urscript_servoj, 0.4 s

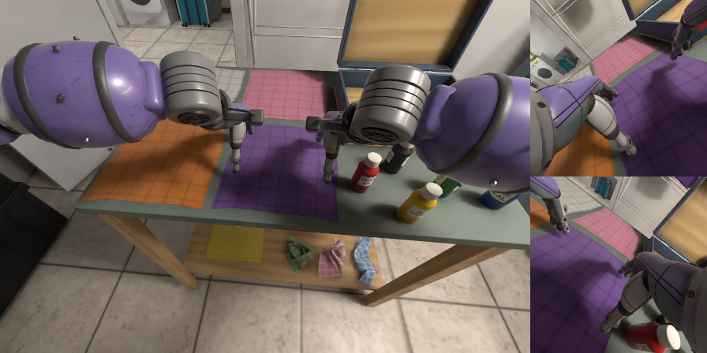R joints 107 43 -80 119 44 -82 75, 531 -91 41, -1 5 -100, 100 2 -1, 96, tips 15 -12 123, 21 106 124, 4 106 125, -13 107 121. L joints 116 44 -91 117 48 -72 75, 540 87 42, -1 -5 -100, -100 9 1, 96, tips 15 12 123, 21 -106 124, 4 -107 126, -13 -107 122. Torso joints 319. Base. Head 5 52. Camera 190 7 393, 61 5 -79, 9 -100 0
servoj([1.8627, 0.7573, -1.3921, 2.0778, 0.7715, -1.4238, 1.3098]) # right
rq_move(0) # right
set_thumb([0.015, -0.012, 0.123]) # right
set_index([0.021, 0.106, 0.124]) # right
set_middle([0.004, 0.106, 0.125]) # right
set_ring([-0.013, 0.107, 0.121]) # right
servoj([2.0292, 0.7660, -1.5807, 2.0349, 0.8464, -1.2647, 1.3111]) # left
rq_move(0) # left
set_thumb([0.015, 0.012, 0.123]) # left
set_index([0.021, -0.106, 0.124]) # left
set_middle([0.004, -0.107, 0.126]) # left
set_ring([-0.013, -0.107, 0.122]) # left
set_torso([0.319])
set_base([0.000, 0.000, 0.0000])
set_head([0.0876, 0.9070])

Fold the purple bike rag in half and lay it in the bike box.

servoj([1.8558, 0.7571, -1.3951, 2.0759, 0.7631, -1.4187, 1.3111]) # right
set_thumb([0.015, -0.013, 0.122]) # right
set_middle([0.004, 0.107, 0.125]) # right
servoj([2.0209, 0.7659, -1.5835, 2.0333, 0.8362, -1.2598, 1.3138]) # left
set_thumb([0.015, 0.013, 0.123]) # left
set_head([0.0894, 0.9068])
